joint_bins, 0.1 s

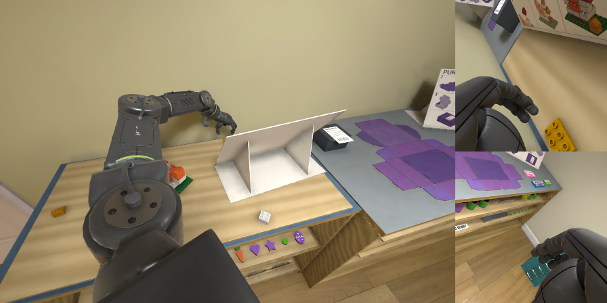R joints -11 123 19 108 103 -53 32, 503 -348 337, 0 0 -100, 100 0 0, 81, tips 13 -10 103, 18 89 104, 3 90 105, -11 90 102, -24 88 86. L joints 82 81 -102 58 131 -43 -72, 484 633 77, 9 19 -98, -90 44 0, 50, tips 12 -8 104, 20 -70 105, 5 -70 105, -8 -34 55, -18 -33 50. Torso joints 674. Base. Head 55 42. Camera 101 70 571, 43 61 -67, 82 -58 0

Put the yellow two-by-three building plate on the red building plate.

128 128 128 128 128 128 128 255 128 128 128 128 128 128 128 128 128 128 128 128 128 128 128 122 123 130 120 135 127 120 157 128 128 128 128 128 128 128 128 128 128 128 128 128 128 128 128 128 128 128 128 128
